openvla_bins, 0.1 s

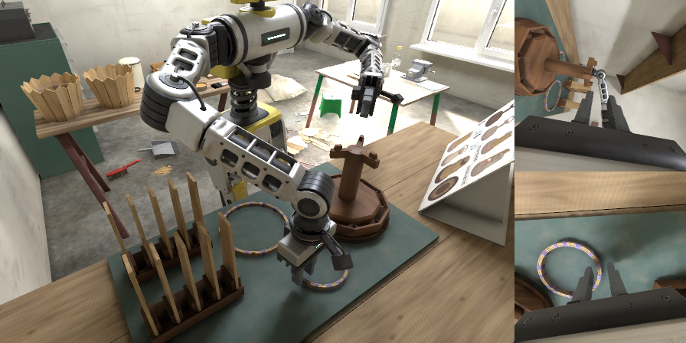R 92 205 607, 1 80 59, -73 41 -55, 26. L 283 -167 786, -35 56 -75, -1 -81 -59, 26. Base. Camera 568, -1 -81 -59

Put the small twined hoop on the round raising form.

128 128 129 128 128 128 60 128 128 128 128 128 128 60 128 128 128
